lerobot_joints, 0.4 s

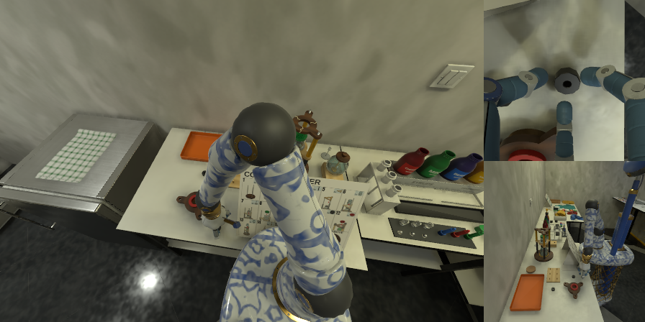R joints -42 35 20 131 -36 19 -42, 230 293 30, 0 0 -100, -71 70 0, 38, tips 0 -27 146, 24 13 147, -23 14 146. Torso joints 579. Base. Head 8 53. Camera 13 162 775, 59 8 -80, 14 -99 0
{"j1.pos": -42.4, "j2.pos": 34.5, "j3.pos": 19.6, "j4.pos": 131.2, "j5.pos": -36.1, "j6.pos": 19.1, "j7.pos": -42.3, "grip.pos": 27, "thumb_x.pos": 0.0, "thumb_y.pos": -27.1, "thumb_z.pos": 146.2, "index_x.pos": 23.6, "index_y.pos": 13.2, "index_z.pos": 146.6, "middle_x.pos": -23.2, "middle_y.pos": 13.6, "middle_z.pos": 146.5, "t1.pos": 578.8, "forward.pos": 0.0, "left.pos": 0.0, "turn_left.pos": 0.0, "pan.pos": 8.0, "tilt.pos": 53.1}

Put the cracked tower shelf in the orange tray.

{"j1.pos": -31.1, "j2.pos": 23.8, "j3.pos": 32.4, "j4.pos": 131.5, "j5.pos": -25.6, "j6.pos": 30.4, "j7.pos": -51.9, "grip.pos": 43, "thumb_x.pos": 0.0, "thumb_y.pos": -40.6, "thumb_z.pos": 146.2, "index_x.pos": 35.8, "index_y.pos": 20.4, "index_z.pos": 146.7, "middle_x.pos": -35.6, "middle_y.pos": 20.7, "middle_z.pos": 146.5, "t1.pos": 578.8, "forward.pos": -0.1, "left.pos": 0.0, "turn_left.pos": 0.0, "pan.pos": 8.0, "tilt.pos": 53.1}
